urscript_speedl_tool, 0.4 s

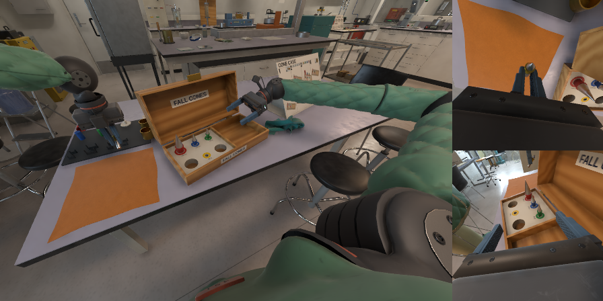R 42 322 564, -83 36 -42, -45 0 89, 110. L -381 332 405, 0 100 -1, 88 1 48, 12. Base. Head -29 43. Camera 464, 0 68 73, 100 0 0

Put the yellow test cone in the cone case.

speedl(in_tool([0.000, 0.000, 0.000, 0.00, 0.00, 0.00]), a=5) # right
rq_move(0) # right
speedl(in_tool([-0.127, 0.156, -0.002, 0.00, 0.63, -0.01]), a=5) # left
rq_move(255) # left
set_base([0.000, 0.000, 0.000])
set_head([0.00, 0.00])
